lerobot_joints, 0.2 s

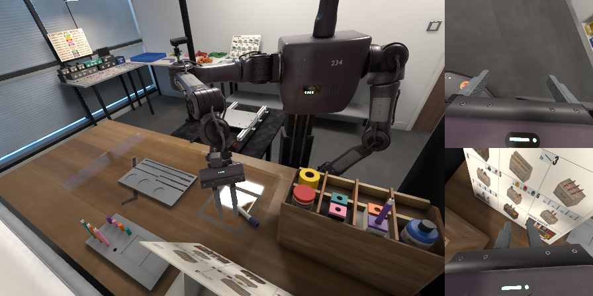R joints 105 73 -102 105 -57 -6 -72, 589 -329 1132, 57 14 -81, 22 -97 -2, 28. L joints 19 8 -125 50 -68 -43 125, 18 271 615, -20 66 -72, 71 60 36, 110. Torso joints 835. Base. Camera 906 -270 1576, -79 -13 -60, -9 99 -10
{"right_j1.pos": 104.9, "right_j2.pos": 72.8, "right_j3.pos": -102.2, "right_j4.pos": 104.5, "right_j5.pos": -56.6, "right_j6.pos": -6.1, "right_j7.pos": -71.8, "right_grip.pos": 25, "left_j1.pos": 19.2, "left_j2.pos": 7.7, "left_j3.pos": -125.1, "left_j4.pos": 49.8, "left_j5.pos": -67.7, "left_j6.pos": -42.8, "left_j7.pos": 125.4, "left_grip.pos": 100, "t1.pos": 834.7, "forward.pos": 0.0, "left.pos": 0.0, "turn_left.pos": 0.0}

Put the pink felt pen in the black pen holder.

{"right_j1.pos": 103.0, "right_j2.pos": 76.2, "right_j3.pos": -102.3, "right_j4.pos": 102.1, "right_j5.pos": -55.9, "right_j6.pos": -8.6, "right_j7.pos": -72.5, "right_grip.pos": 25, "left_j1.pos": 19.1, "left_j2.pos": 7.6, "left_j3.pos": -125.1, "left_j4.pos": 49.8, "left_j5.pos": -67.6, "left_j6.pos": -42.7, "left_j7.pos": 125.3, "left_grip.pos": 100, "t1.pos": 834.8, "forward.pos": 0.1, "left.pos": -0.1, "turn_left.pos": 0.0}
